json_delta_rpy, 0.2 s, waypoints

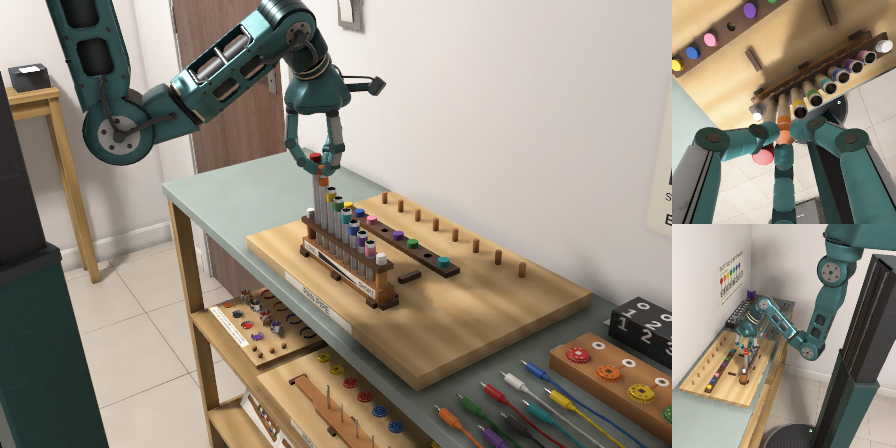R 363 -134 202, 0 -1 -100, -97 -23 0, 11, tips 0 -14 150, 13 8 151, -11 6 151. Base. Camera -360 -800 573, 67 60 -44, 65 -76 -5

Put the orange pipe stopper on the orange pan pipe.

{"arm": {"position": {"x": -0.4, "y": 0.2, "z": -4.0}, "rotation": {"roll": 0.1, "pitch": 0.0, "yaw": 0.0}, "grip": 0.00, "thumb": {"thumb_x": 0.0, "thumb_y": 4.0, "thumb_z": -2.5}, "index": {"index_x": -6.0, "index_y": -3.5, "index_z": -3.0}, "middle": {"middle_x": 6.0, "middle_y": -3.5, "middle_z": -3.0}}}
